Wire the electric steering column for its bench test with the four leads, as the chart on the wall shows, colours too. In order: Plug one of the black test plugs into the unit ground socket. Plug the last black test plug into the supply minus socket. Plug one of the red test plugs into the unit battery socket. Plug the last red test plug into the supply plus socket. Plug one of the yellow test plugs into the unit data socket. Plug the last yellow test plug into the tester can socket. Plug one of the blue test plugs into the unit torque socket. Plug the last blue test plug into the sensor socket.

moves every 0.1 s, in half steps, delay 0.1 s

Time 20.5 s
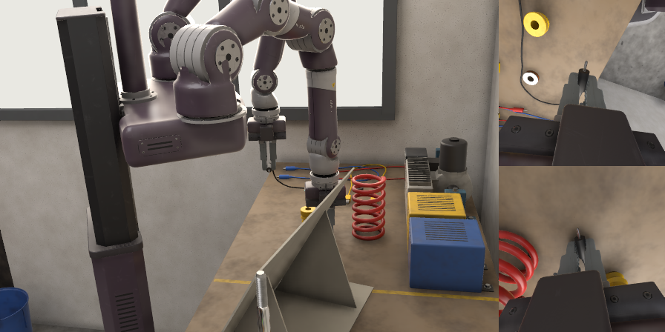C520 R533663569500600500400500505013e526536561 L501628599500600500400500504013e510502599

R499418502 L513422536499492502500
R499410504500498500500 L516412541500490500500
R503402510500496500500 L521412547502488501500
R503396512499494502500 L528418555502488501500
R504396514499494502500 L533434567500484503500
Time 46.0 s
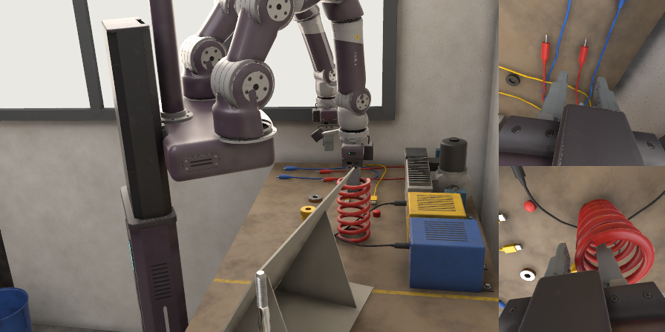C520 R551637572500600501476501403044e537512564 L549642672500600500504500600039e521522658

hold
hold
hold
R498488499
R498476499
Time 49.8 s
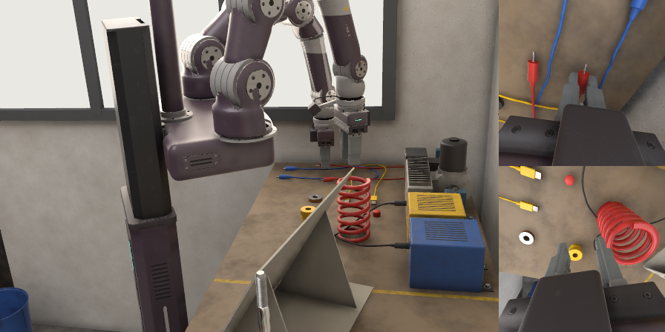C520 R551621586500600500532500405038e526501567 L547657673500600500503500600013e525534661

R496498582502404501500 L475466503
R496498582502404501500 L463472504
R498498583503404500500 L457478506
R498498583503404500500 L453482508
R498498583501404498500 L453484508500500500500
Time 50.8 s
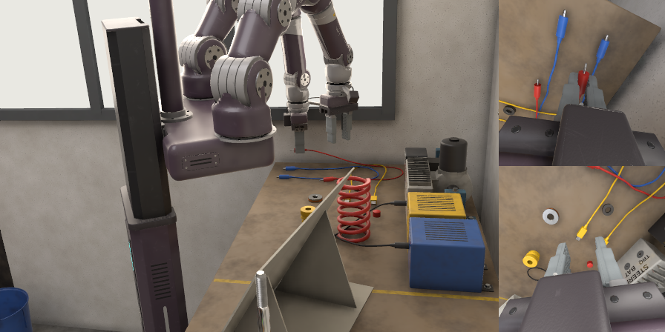C520 R550623631499600499584501554038e524516591 L526645677500600500504500600013e512520666

R497560577503410500500 L459486506
R497566572503414500500 L465488505
R498558557504430498500 L470490502
R498544544504446498500 L476490501
R498524524503468500500 L486494499
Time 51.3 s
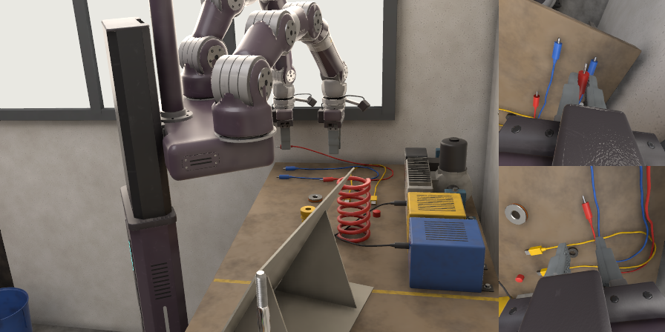C520 R550639651499600499520502598038e525538603 L516642679500600500503500600013e506516669

R499508507
hold
hold
R483520499501506498486
R467544499501510498500
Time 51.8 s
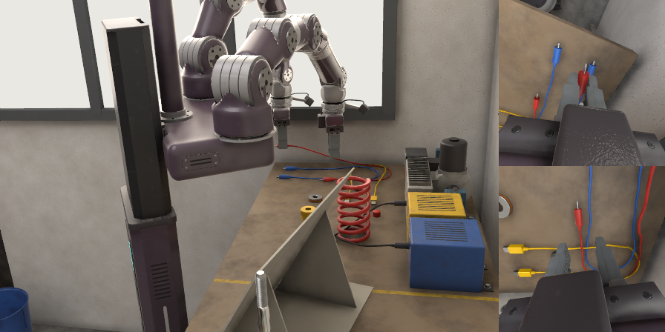C520 R550642655499600499506501600038e524544605 L514641679500600500504500600013e505515670

R462558500501510498500
R466558501501510498500
R476550498502508501500
R485542496502504501500
R497536498
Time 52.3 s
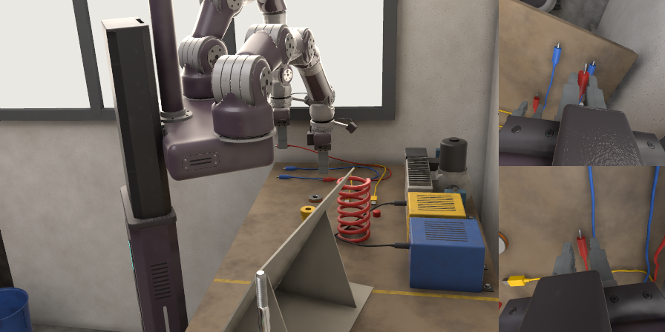C520 R542657655500600500515500599024e521553608 L514641679500600500504500600013e505515670

R502530497
R510516497
R517504495
R521504493
R521502493
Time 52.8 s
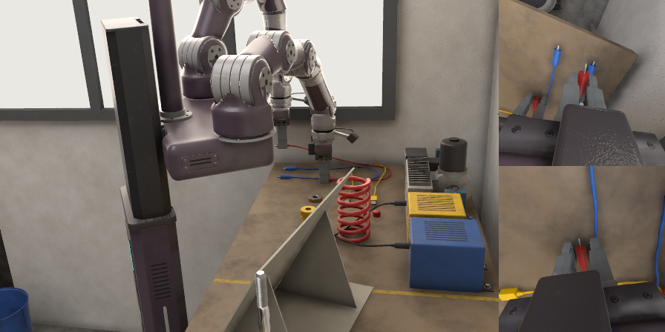C520 R543663655500600500515500599024e522559608 L514641679500600500504500600013e505515670

R513502493
hold
hold
R501502496
hold
R501498496
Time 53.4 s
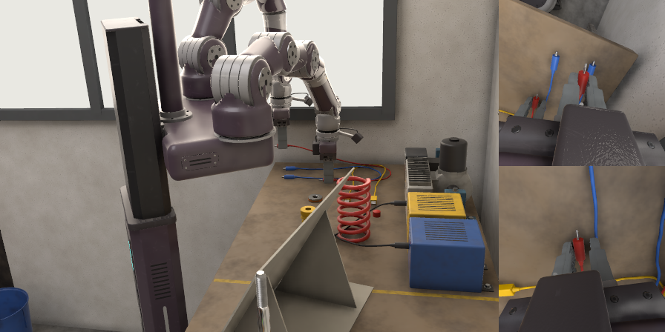C520 R546663655500600501515499599024e523560607 L514641679500600500504500600013e505515670

R504478495
R507452495
R505432497
R505424497
R504430495
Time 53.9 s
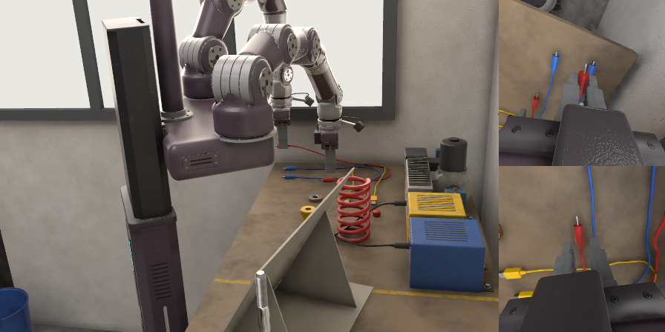C520 R547652654500600501515499599024e524551606 L514641679500600500504500600013e505515670

R502442497
R501466498
R500488497
hold
hold
R486522499500506500500
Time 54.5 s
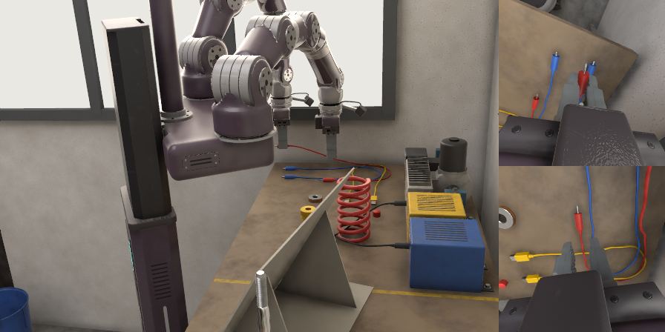C520 R548643654500600500515500599024e523542605 L514641679500600500504500600013e505515670

R472544500500510500500
R469554501500510500500
R473554502500508500500
R480550499500506500500
R491540498
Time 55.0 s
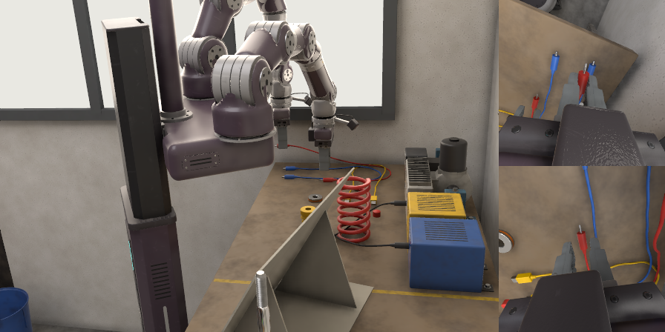C520 R542654655500600499522501597024e521550607 L514641679500600500504500600013e505515670

R500534497
R502528497
R509516495
R516504492
R518498494
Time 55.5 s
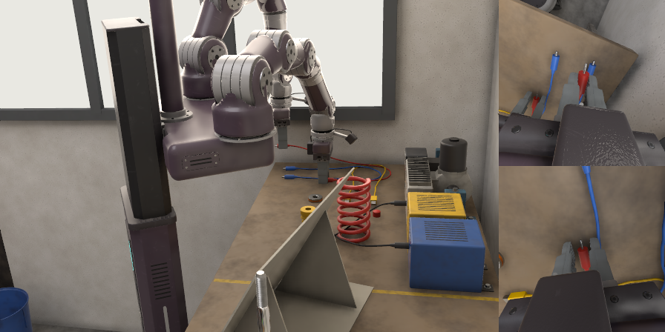C520 R542663654500600499524501597024e521559608 L514641679500600500504500600013e505515670

R516498492
R511498496
hold
R500498497
hold
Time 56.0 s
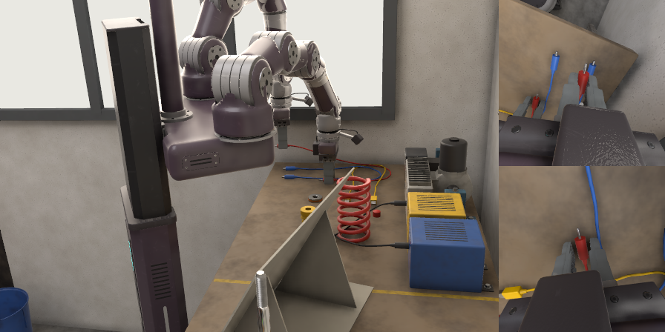C520 R546663653500600500523500597024e523559607 L514641679500600500504500600013e505515670

hold
hold
R498498499501500498476
hold
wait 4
R498470496 L484492500500502500500
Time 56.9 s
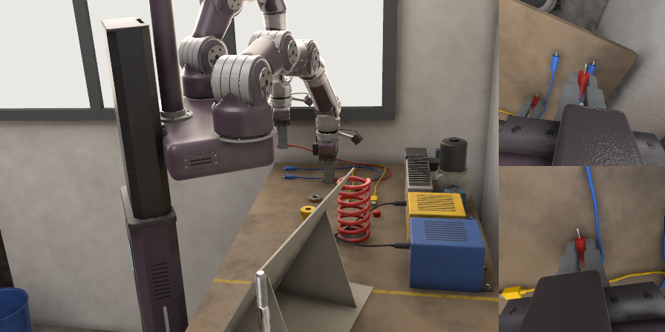C520 R546663654500600500524500597013e523559607 L514641679500600500504500600013e505515670

R494444498 L469486503500504500500
R472438503 L458484505500506500500
R451446507 L457482506500506500500
R448458507500502500500 L464480507500506500500
R458466505500504500500 L475476506501506498500
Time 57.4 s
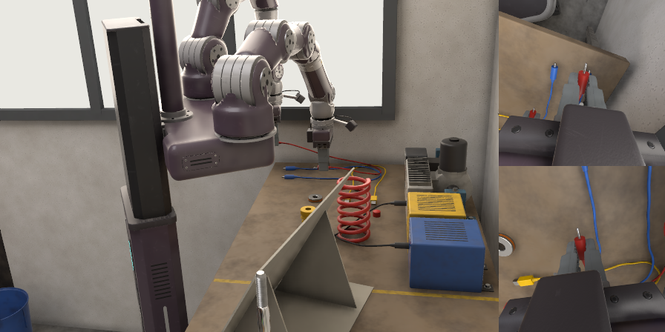C520 R541652655501600500524499597013e520547607 L506638681500600500508500600013e499512672

R474458500501506498500 L488466503502508497500
R490444497504510495500 L497456500504510495500
R501422496505514494500 L503438500503514493500
R508404493506518492500 L507422501506516489500
R512396489506520489500 L511416499506516489500
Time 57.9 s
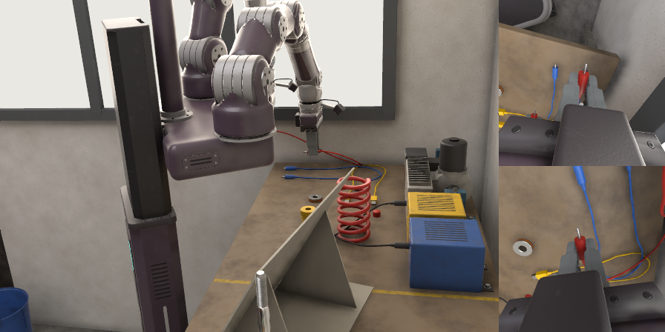C520 R535638655504600503531496595013e515533605 L503628683504600503517496599013e491502667

R513392490504522488500 L513414500504518488500
R515394491504522488500 L513414503504518488500
R516394492504522488500 L513414503504518488500
R515392491504522488500 L513414500504518488500
R515394491503522490500e489472481 L511416499503518490500e462464452
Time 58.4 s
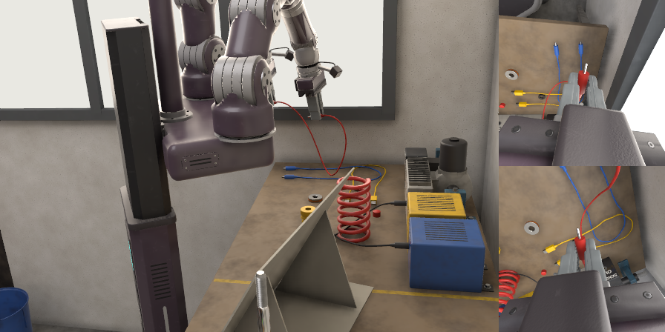C520 R539610653516598507548486586013e510512596 L507604683516598507532488594013e477488649

R512406492503520490500 L508428499502516491500e472468465
R509426492502516491500e491482485 L508446499502512491500e480478474
R507460495499508494500 L506470499501506496500
R502486497
hold
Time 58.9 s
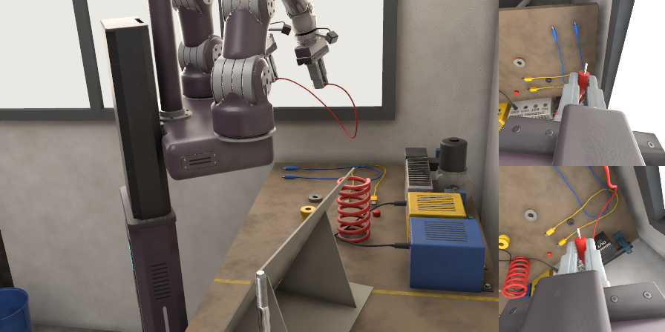C520 R542589652525597506560480578013e507505589 L509588683524597507542483589013e470481640

hold
hold
hold
hold
R500498497 L500496497
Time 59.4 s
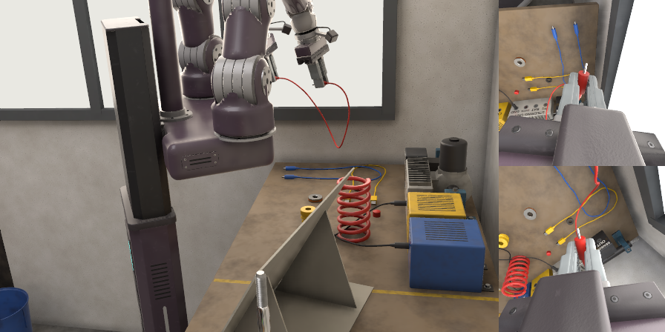C520 R542588652525597506560480578013e507504589 L509588683524597507542483589013e470481640

hold
hold
hold
hold
hold
